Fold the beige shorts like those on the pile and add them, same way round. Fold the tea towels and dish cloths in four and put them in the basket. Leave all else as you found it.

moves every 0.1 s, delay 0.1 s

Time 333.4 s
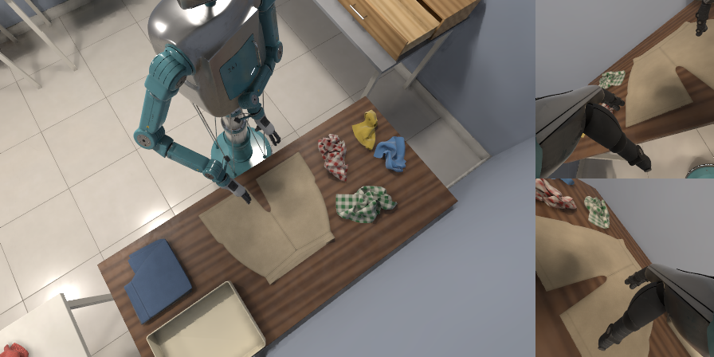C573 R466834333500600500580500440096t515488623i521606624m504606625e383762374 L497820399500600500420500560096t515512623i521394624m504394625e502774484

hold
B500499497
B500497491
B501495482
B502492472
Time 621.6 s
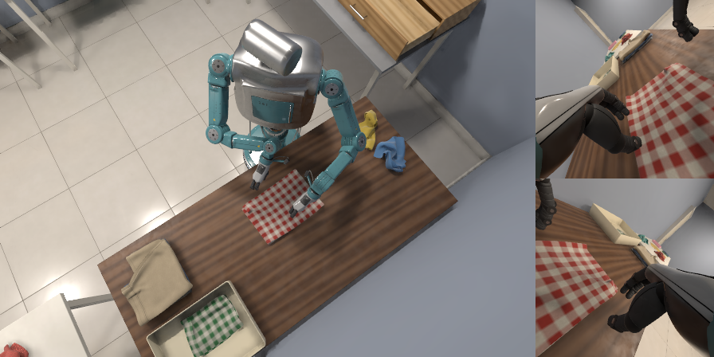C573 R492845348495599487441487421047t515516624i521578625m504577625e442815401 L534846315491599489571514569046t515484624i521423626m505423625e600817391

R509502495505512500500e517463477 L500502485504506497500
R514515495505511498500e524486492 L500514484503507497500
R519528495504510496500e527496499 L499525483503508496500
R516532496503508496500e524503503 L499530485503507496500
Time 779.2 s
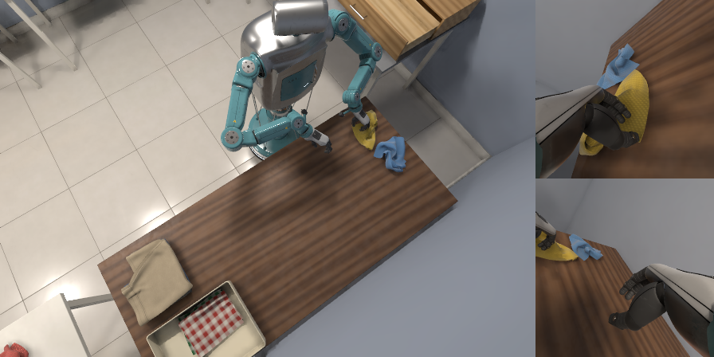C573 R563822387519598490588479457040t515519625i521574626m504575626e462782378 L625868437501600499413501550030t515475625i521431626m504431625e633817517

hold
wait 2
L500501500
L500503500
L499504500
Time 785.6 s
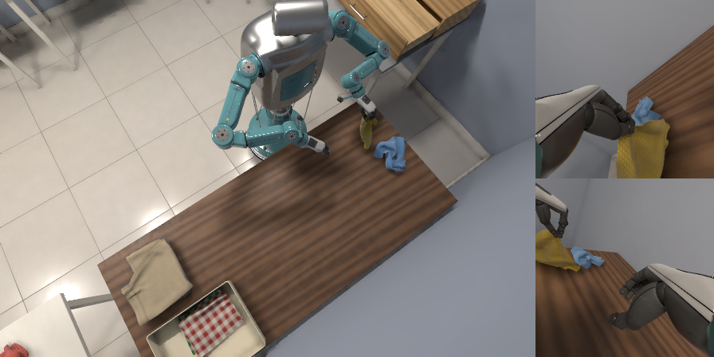C573 R560821383529595514586480453040t515519625i521574626m504575626e452780380 L624827428526593475431536563000t514459625i521452625m504450625e640808511

R494498490518500492500 L497463490494506494500
R495497491517499492500 L497461490494506494500
R496497492517499492500 L497461490494506494500
R498496492517500492500 L496461490494506494500
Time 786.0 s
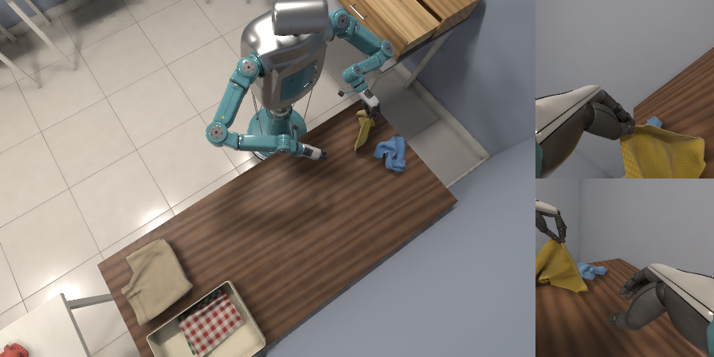C573 R558819380540584537584482449040t515519625i521574626m504575626e446780383 L623811423531588465440547565000t514459625i521452625m504450625e642803506

R499497493517500492500 L496461489494506495500e505485487
R500496494517500491500 L496461489493506495500e505483486
R500497495517500491500 L496460488493506495500e505483487
R501497496517500491500 L495460488494506496500
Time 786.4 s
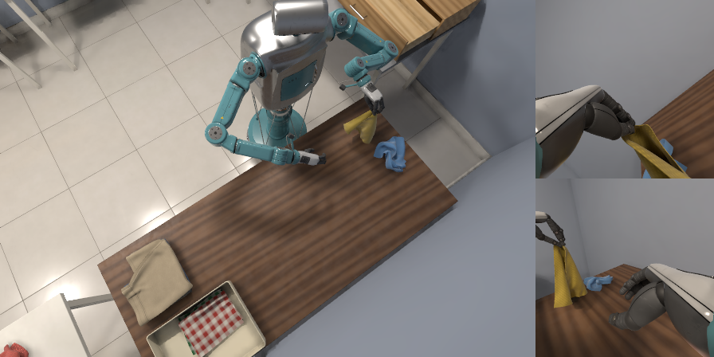C573 R558817377549567556582485445040t515519625i521574626m504575626e445784384 L621794419535582455450557565000t514459625i521452625m504450625e644797500

R502495497517500490500 L495459488494506497500
R502495497517501490500 L494461487494506497500
R502494497517501490500 L495460487494506497500
R503494498517501491500 L494459486494506497500e501481485
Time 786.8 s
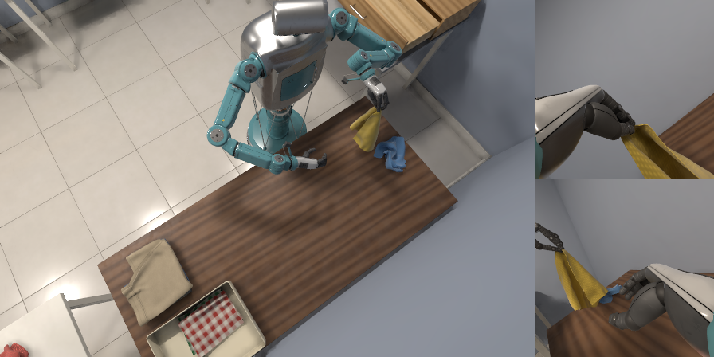C573 R558814376557544569580488441040t515519625i521574626m504575626e446792386 L619777413535576445458565563000t514459625i521452625m504450625e644791494

R504493498517501491500 L493458486494506497500e500479485
R504493498516501490500e508524509 L492458485494507497500e499480484
R504492499516501490500e509528512 L492458485494507497500e498481485
R505492500517501491500e510527513 L491458485493506497500
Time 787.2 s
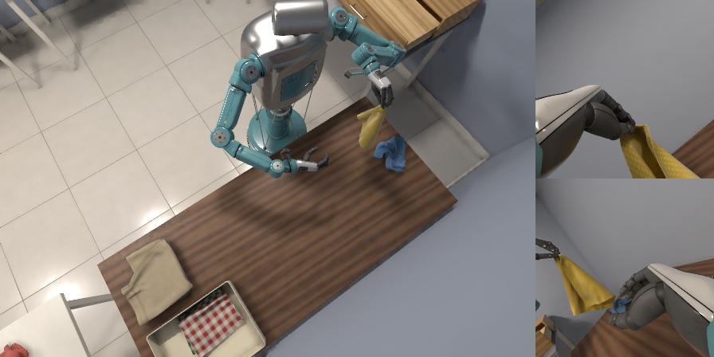C573 R560810375562518576578492438040t515519625i521574626m504575626e449800389 L616759407532570436467572561000t513459625i521453625m504450625e644782487

R506491500517501491500e511525512 L491457484493506497500t506466483
R507491501517501490500e513525513 L491458484494506497500
R507491501516501490500e513524514 L491459484494506497500
R506492502513501492500e511519512 L492465487495505497500
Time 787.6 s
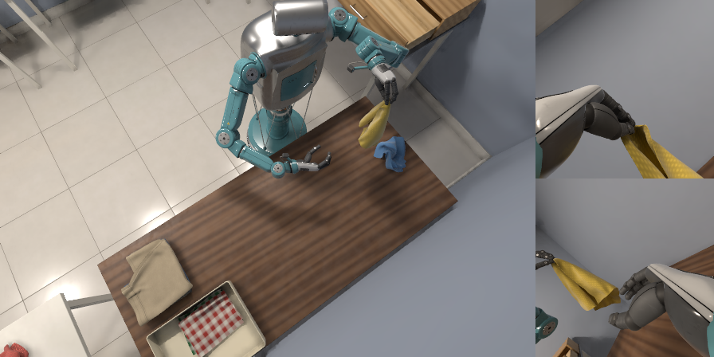C573 R562806375564490576576497435040t515519625i521574626m504575626e454811394 L612741399529563428475578558000t513459625i521453625m504450625e642774480

R505495502509501495500e509514509 L494475491496504498500
R503497501505500497500 L497487495
L499496498
hold
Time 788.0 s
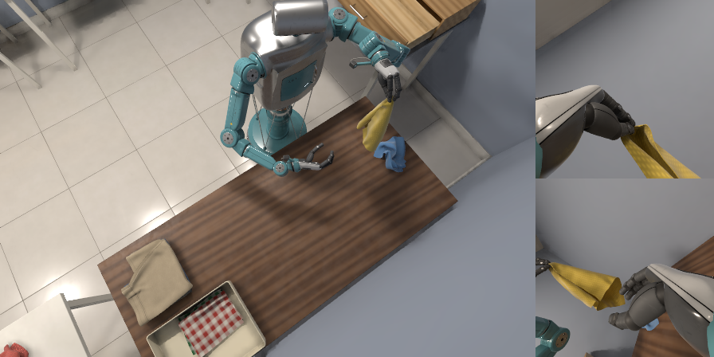C573 R564802375563474573576500435040t515519625i521574626m504575626e457817398 L610730395527558423481582555000t513459625i521453625m504450625e640768476

hold
hold
hold
hold
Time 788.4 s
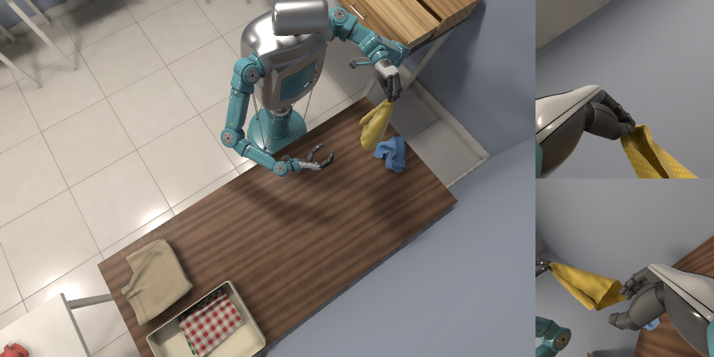C573 R564803376563474573576500435040t515519625i521574626m504575626e457818398 L609729395527558423481582554000t513459625i521453625m504450625e640768476

hold
hold
hold
hold
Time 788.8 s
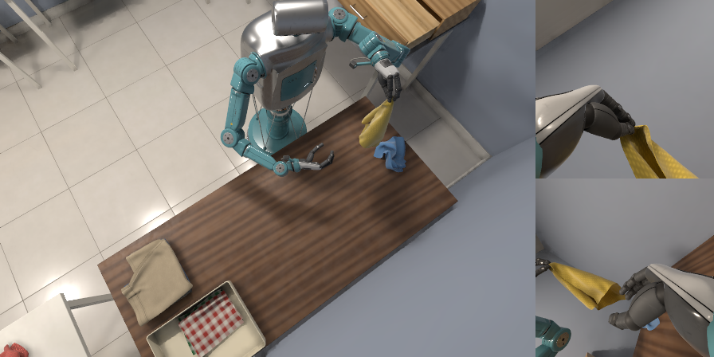C573 R564803376563474573576500435040t515519625i521574626m504575626e457817398 L610729395527558423481582554000t513459625i521453625m504450625e640769476

hold
hold
hold
hold
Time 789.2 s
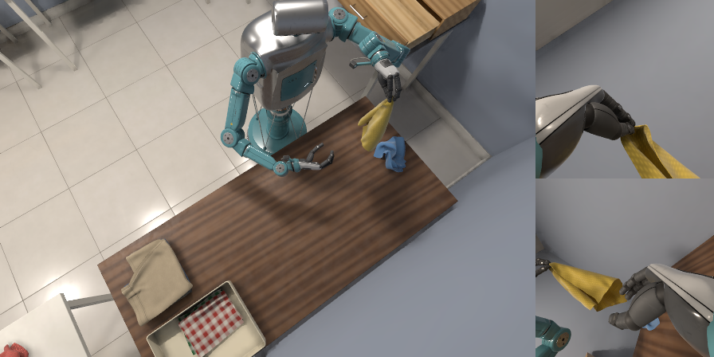C573 R564803376563474573576500435040t515519625i521574626m504575626e457817398 L610730395527558423481582554000t513459625i521453625m504450625e640769476

hold
hold
hold
hold
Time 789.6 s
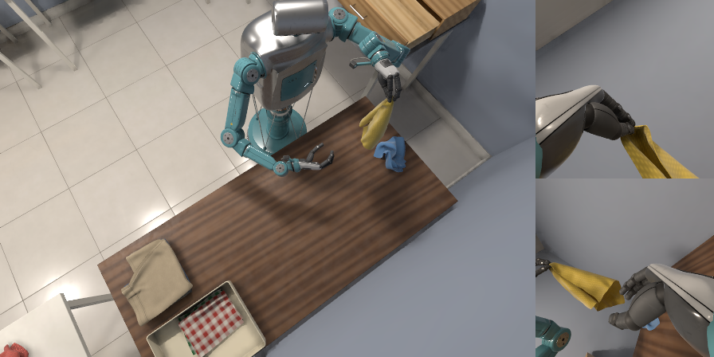C573 R564803376563474573576500435040t515519625i521574626m504575626e457817398 L610730395527558423481582554000t513459625i521453625m504450625e640769476

hold
hold
hold
hold
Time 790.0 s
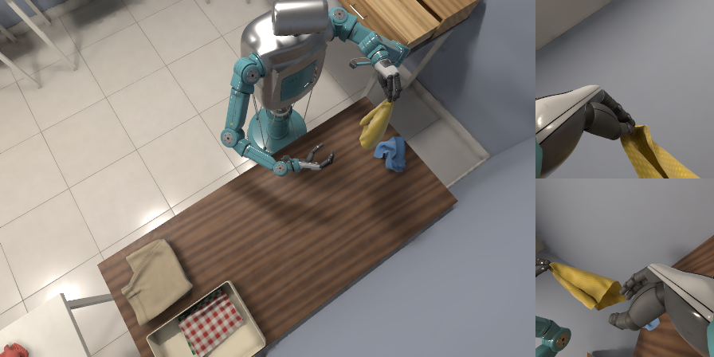C573 R564803376563474573576500435040t515519625i521574626m504575626e457817398 L610730395527558423481582554000t513459625i521453625m504450625e640769476

hold
hold
hold
hold
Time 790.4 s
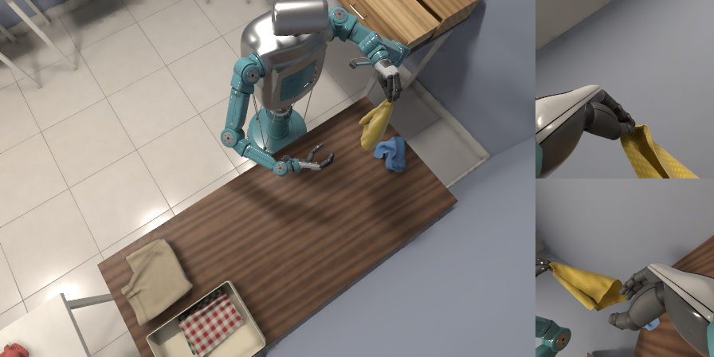C573 R564803376563474573576500435040t515519625i521574626m504575626e457817398 L610730395527558423481582554000t513459625i521453625m504450625e640769476

hold
hold
hold
hold
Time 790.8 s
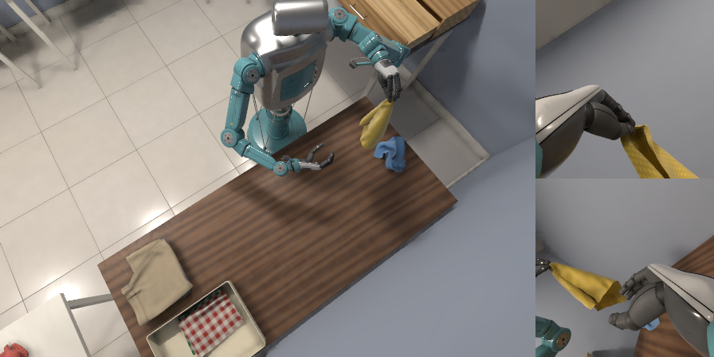C573 R564803376563474573576500435040t515519625i521574626m504575626e457817398 L610730395527558423481582554000t513459625i521453625m504450625e640769476

hold
hold
hold
hold
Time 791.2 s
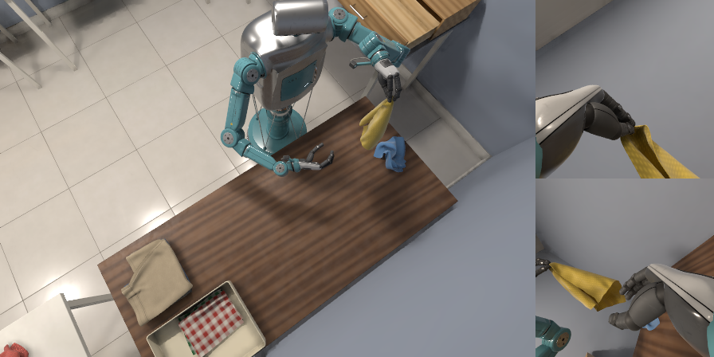C573 R564803376563474573576500435040t515519625i521574626m504575626e457817398 L610730395527558423481582554000t513459625i521453625m504450625e640769476

hold
hold
hold
hold
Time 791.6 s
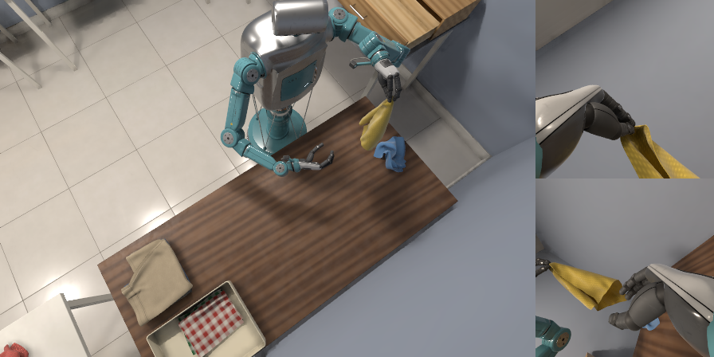C573 R564803376563474573576500435040t515519625i521574626m504575626e457817398 L610730395527558423481582554000t513459625i521453625m504450625e640769476

hold
hold
hold
hold
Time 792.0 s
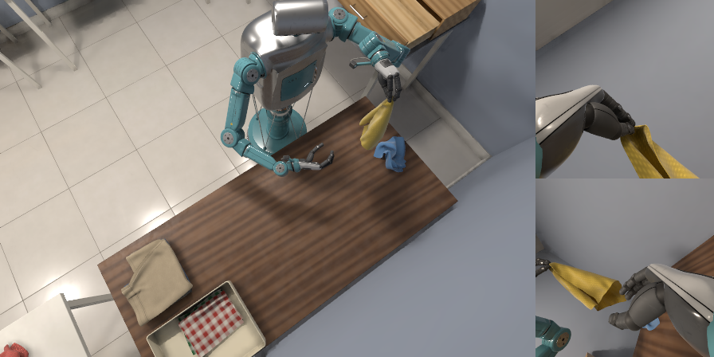C573 R564803376563474573576500435040t515519625i521574626m504575626e457817398 L610730395527558423481582554000t513459625i521453625m504450625e640769476

hold
hold
hold
hold
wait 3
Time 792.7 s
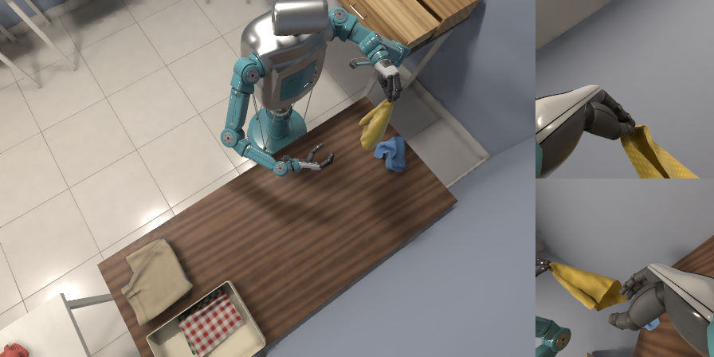C573 R564803376563474573576500435040t515519625i521574626m504575626e457817398 L610730395527558423481582554000t513459625i521453625m504450625e640769476

hold
hold
Re503506505
Re508513511
Re512518515
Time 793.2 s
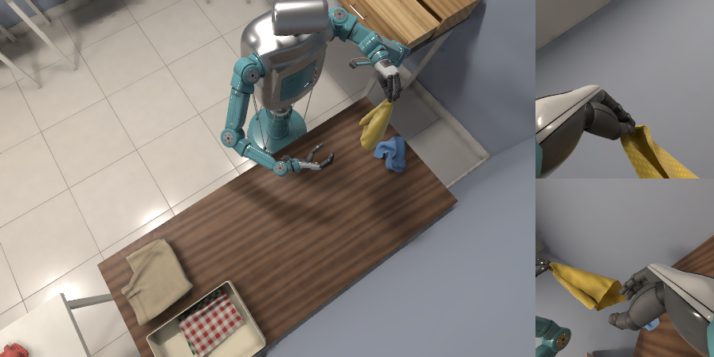C573 R564803376563474573576500435040t515519625i521574626m504575626e458818399 L610730395527558423481582554000t513459625i521453625m504450625e640769476

Re515518516
Re517518517
R501499500500501500500t500502500i500498500m500498500e518516517
R505500502500503500500e513513515 L502499499500496500500
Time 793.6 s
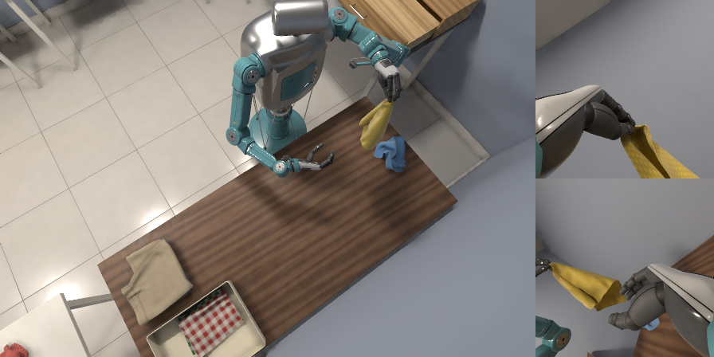C573 R564802375563474573576500435040t515519625i521574626m504575626e464826405 L610729395527558423481582554000t513459625i521453625m504450625e640768476

R510500503500506499500 L504499498500492500500
R514500504501510498500 L505499496500488499500
R517499505501513498500 L506500495500485499500
R519499506501514498500 L506499495500483500500
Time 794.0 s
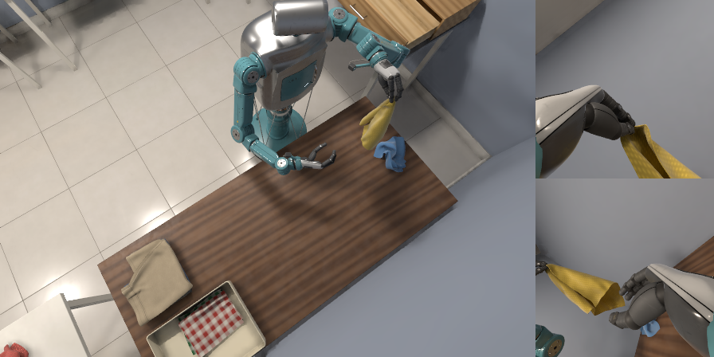C573 R568802376569473567570499428037t515521625i521573626m504573626e468830411 L611729394535558426476582552000t513459625i521453625m504450625e638767473

R519499506501513497500 L506499495500483500500
R519500506501513497500 L506498494500483500500
R519500506501514498500 L507499494500483500500
R520499507501514498500 L507498495500484500500
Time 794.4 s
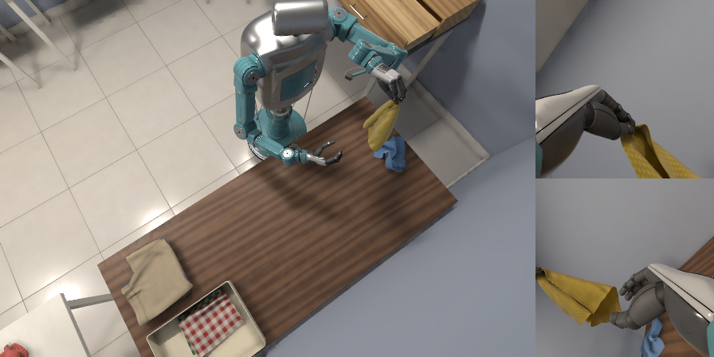C573 R577802378580469552555498416036t515521625i521572626m504573626e471835418 L615729392552558437464582545000t513459625i521453625m504450625e633762466

R520499506501513498500 L507499495500484499500
R520500506501513498500 L507499494500483499500
R519500506501514498500 L506499493500483500500
R519499506501514497500 L506498494499484500500
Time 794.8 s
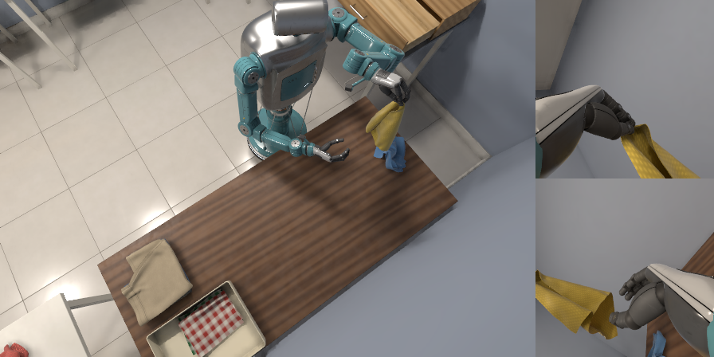C573 R585802380587467535537498407036t515521625i521572626m504573626e476837423 L618728391566557451455582535000t513459625i521452625m504450625e626758461

R519499506501513497500e510496491 L506498494499484500500e474511480
R520500506501513498500e514496493 L508499494500484500500e470518477
R520502505501514498500e520499500 L509501493501483500500e471513481
R520500506501514498500e525500506 L508499494500483499500e474503485
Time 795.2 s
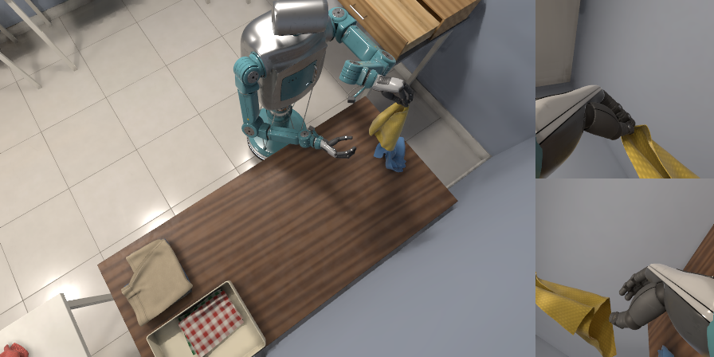C573 R594801382591463517518498402036t515521625i521572626m504573626e481836422 L622728389575558467447582523000t513459625i521452625m504450625e616760453

R521499506501513498500e527498506 L508499494500484499500e475498488
R521499506501513498500e529496506 L508499494500484499500e476493490
R520500506501513498500e530497509 L507499494500484500500
R516500505501511498500e526497509 L506499495500487500500
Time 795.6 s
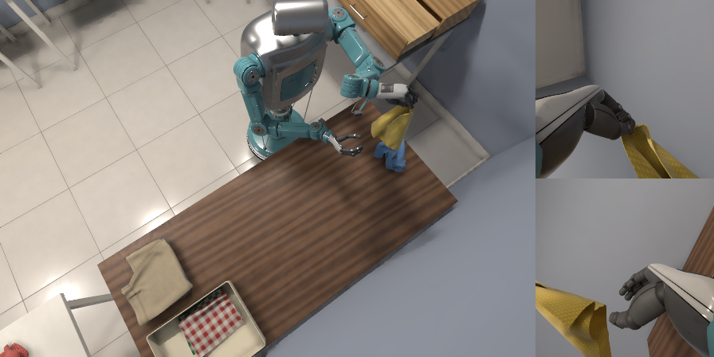C573 R602801384591459499498499400036t515521625i521572626m504573626e492835424 L625727387581557487444582510000t513459624i521452625m504449625e605759447

R512500504501507499500e519496506 L504499496500491499500
R506499502500504500500e510497502 L502500498
hold
L501500500500500500500
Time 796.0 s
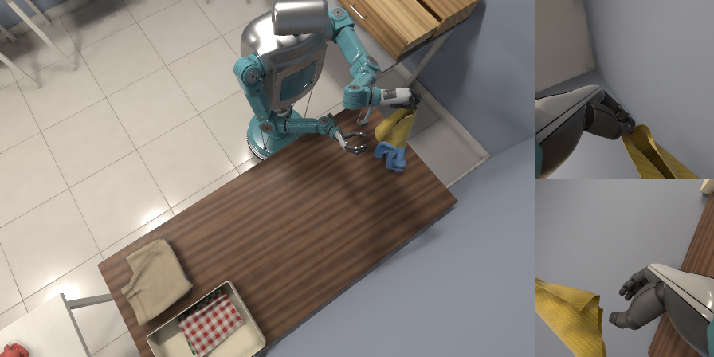C573 R607801385590458487486500401036t515521625i521572626m504573626e500834427 L627727386582557499443582502000t513459624i521452625m504449625e599755445

hold
hold
hold
hold
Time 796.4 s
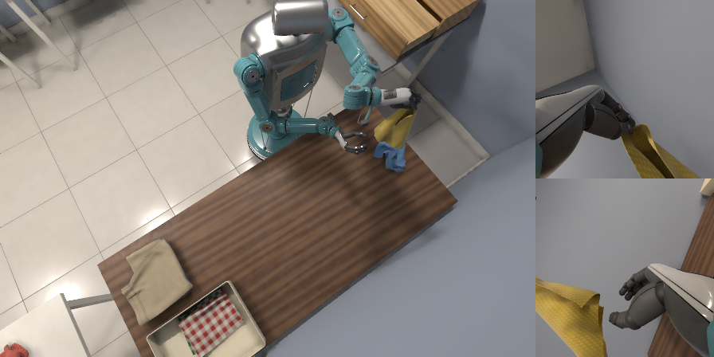C573 R607801385590458487486500401036t515521625i521572626m504573626e500834427 L627727386582557499443582502000t513459624i521452625m504449625e599755445

hold
hold
hold
hold
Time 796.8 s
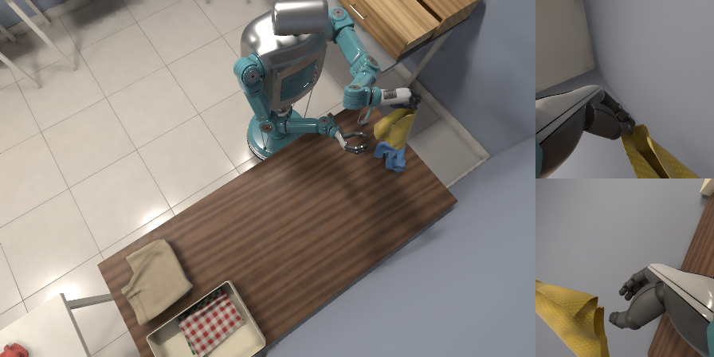C573 R607801385590458487486500401036t515521625i521572626m504573626e500834427 L627727386582557498443582502000t513459624i521452625m504449625e599755445

hold
hold
hold
hold
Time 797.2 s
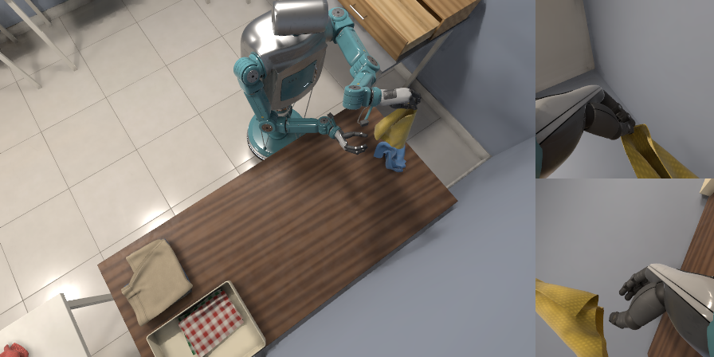C573 R607801385590458487486500401036t515521625i521572626m504573626e500834427 L627727386582557498443582502000t513459624i521452625m504449625e599755445

hold
hold
hold
hold
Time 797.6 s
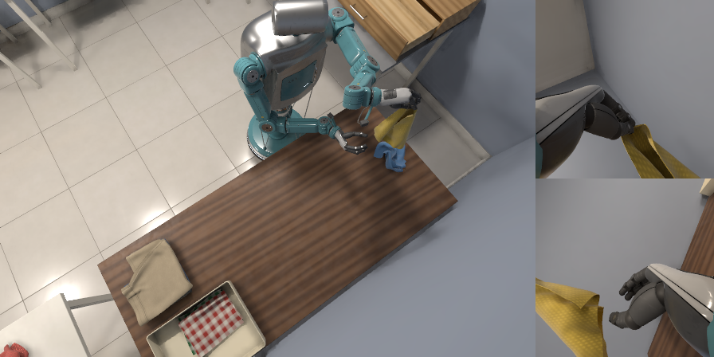C573 R607801385590458487486500401036t515521625i521572626m504573626e500834427 L627727386582557498443582502000t513459624i521452625m504449625e599755445

hold
hold
hold
hold
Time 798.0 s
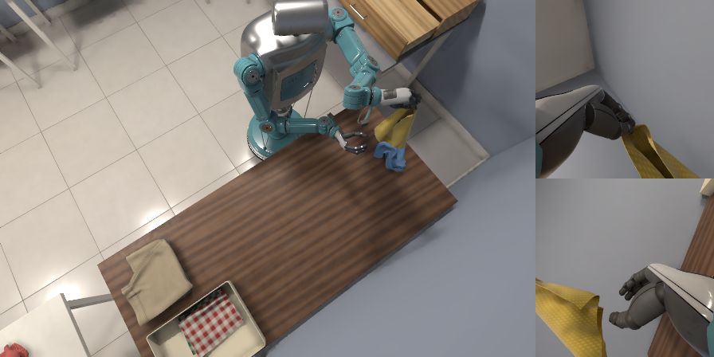C573 R607801385590458487486500401036t515521625i521572626m504573626e500834427 L627727386582557498443582502000t513459624i521452625m504449625e599755445

hold
hold
hold
hold
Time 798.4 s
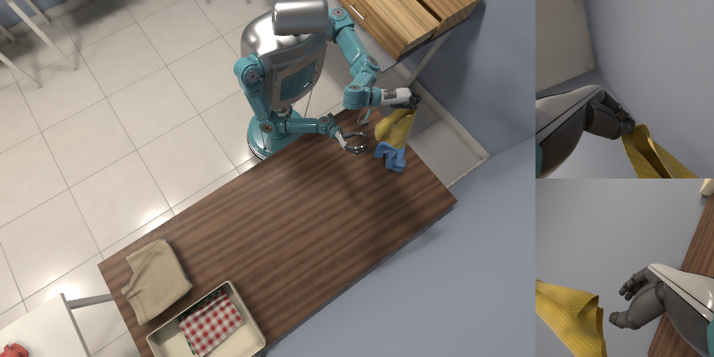C573 R607801385590458487486500401036t515521625i521572626m504573626e500834427 L627727386582557498443582502000t513459624i521452625m504449625e599755445

hold
hold
hold
hold
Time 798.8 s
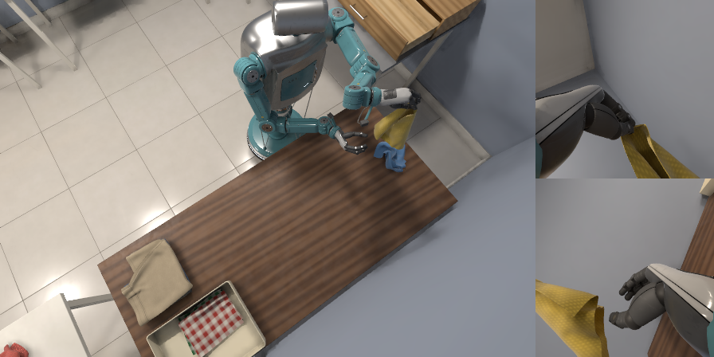C573 R607801385590458487486500401036t515521625i521572626m504573626e500834427 L627727386582557498443582502000t513459624i521452625m504449625e599755445

hold
hold
hold
hold
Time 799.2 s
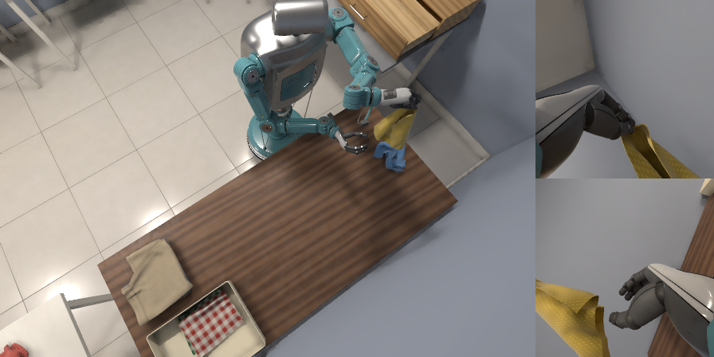C573 R607801385590458487486500401036t515521625i521572626m504573626e500834427 L627727386582557498443582502000t513459624i521452625m504449625e599755445

hold
hold
hold
hold
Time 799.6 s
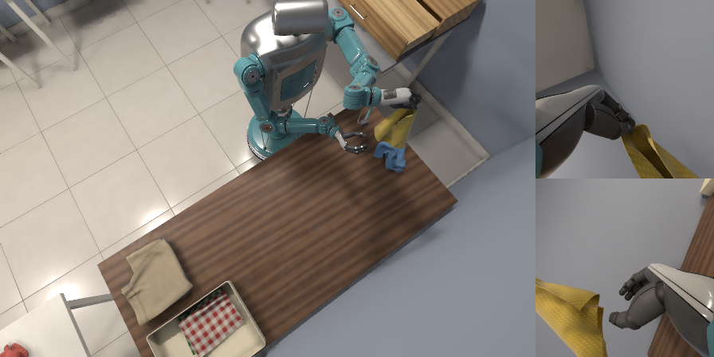C573 R607801385590458487486500401036t515521625i521572626m504573626e500834427 L627727386582557498443582502000t513459624i521452625m504449625e599755445

hold
hold
hold
hold
hold
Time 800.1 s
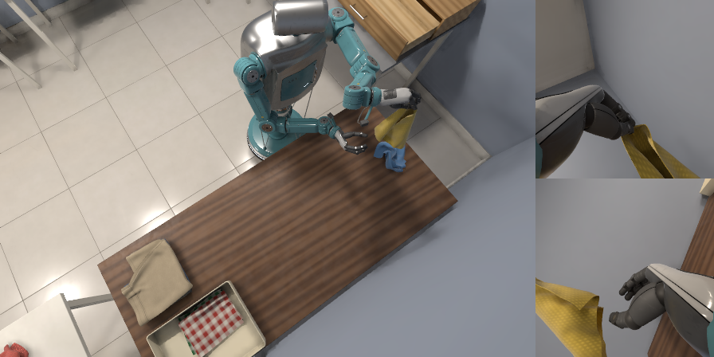C573 R607801385590458487486500401036t515521625i521572626m504573626e500834427 L627727386582557498443582502000t513459624i521452625m504449625e599755445

hold
hold
hold
hold
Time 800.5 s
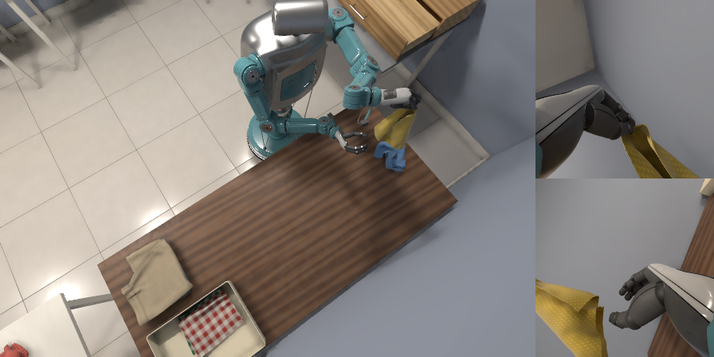C573 R607801385590458487486500401036t515521625i521572626m504573626e500834427 L627727386582557498443582502000t513459624i521452625m504449625e599755445

hold
hold
hold
hold
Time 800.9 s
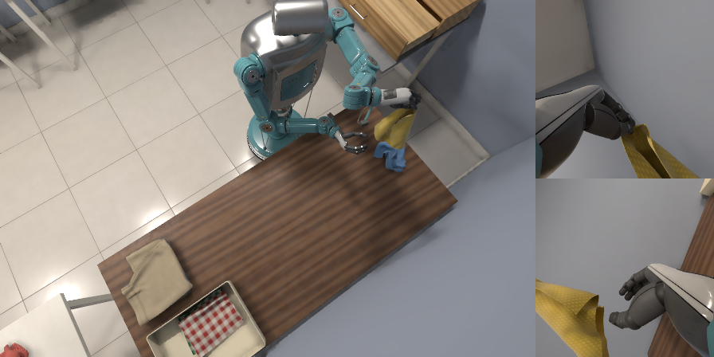C573 R607801385590458487486500401036t515521625i521572626m504573626e500834427 L627727386582557498443582502000t513459624i521452625m504449625e599755445

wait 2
Re499498493
Re497493479
Re497487468
Re498483465
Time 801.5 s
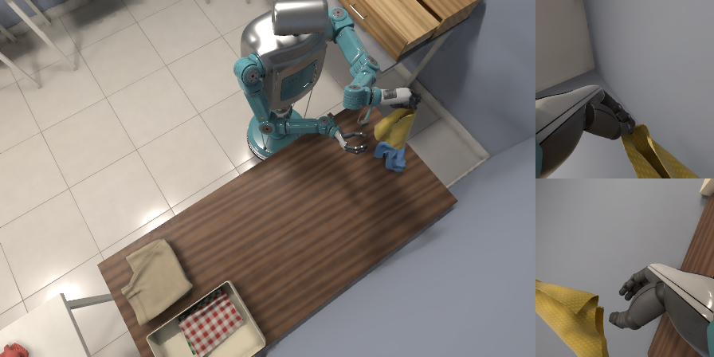C573 R607801385590458487486500401036t515521625i521572626m504573626e500833423 L627727386582557498443582502000t513459624i521452625m504449625e599755445

R501500500e500481466
Re502479467
R500500500500500500500e504476469
Re505474472
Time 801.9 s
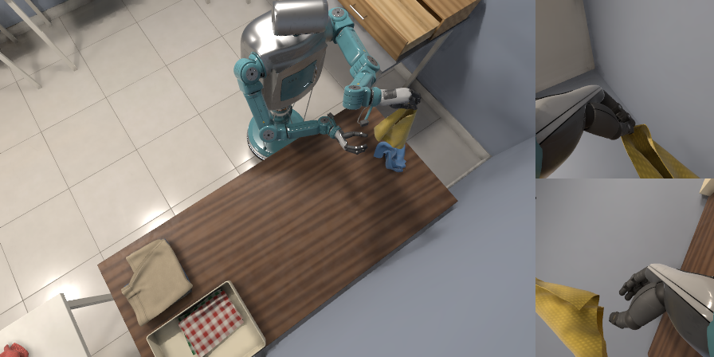C573 R607801385590458487486500401036t515521625i521572626m504573626e499825409 L627727386582557498443582502000t513459624i521452625m504449625e599755445

Re507473474
Re509472476
R500499502500501500500t500504499i500498499m500498499e509478484 L500500501500499500500
R499498506501504501500t500511498i500493499m500496499e507491496 L501500502500498500500
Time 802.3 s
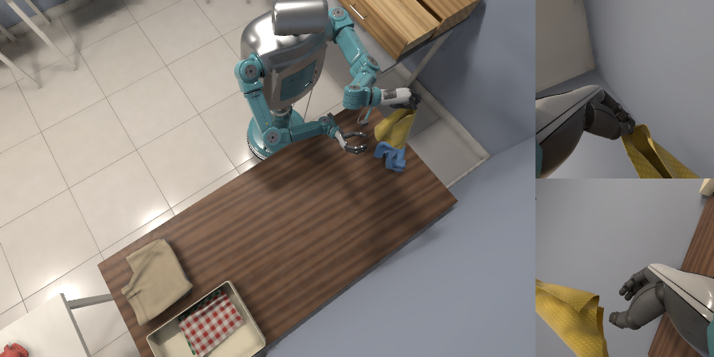C573 R607801385590458487486500401036t515521625i521572626m504573626e502814398 L627727386582557498443582502000t513459624i521452625m504449625e599755445

R498498512501507502500t500504499i500497499m500498499 L501500504500498500500
R498496516501509503500t501511498i500493499m500496499 L502500505500497501500e497503499
R498495518501510503500t500496501i500501501m500500501 L502500505500497501500e496504498
R498494518501510502500i500502501m500500501 L502500504500497500500e496505498
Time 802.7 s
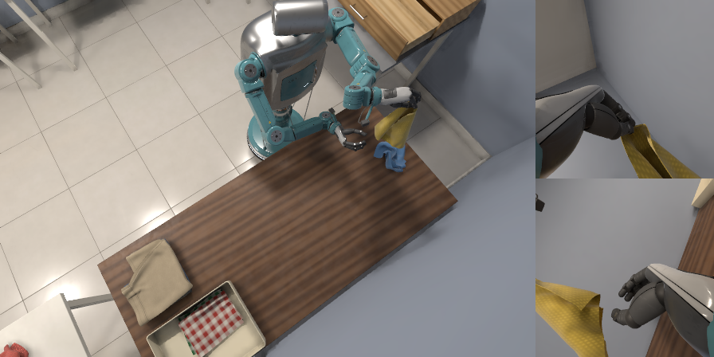C573 R606800389589460479477501403025t515529623i521567624m504570625e506813399 L628727387582557501443582500000t513459624i521452625m504449625e599755445

R498494517500511503500 L502500504499496500500e496503499
R499494516500511503500 L502500504500496500500e495503499
R500493516501511502500 L502500505500497500500e497505499
R501492515502510502500 L502500505500497500500e498503499
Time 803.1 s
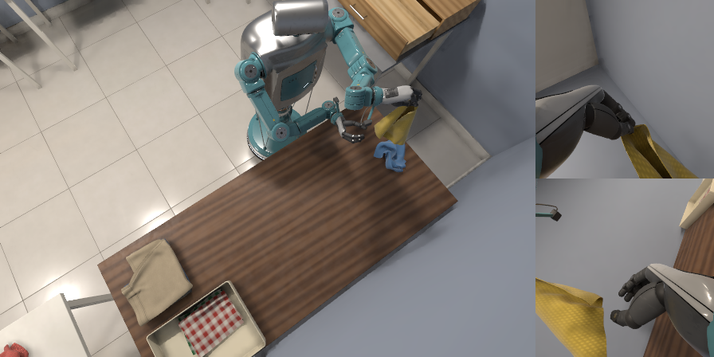C573 R605798396587464465462500407030t515525624i521569625m504570626e512815405 L629727389582558505442582496000t513458624i521452625m504449625e597757445

R501492514502510503500 L502500504500497500500e498503500
R501491513502510503500 L501499504500497500500e496502499
R502490513502511503500 L501500504500497500500e497502499
R503489512502511503500 L502500505500497500500e498502499
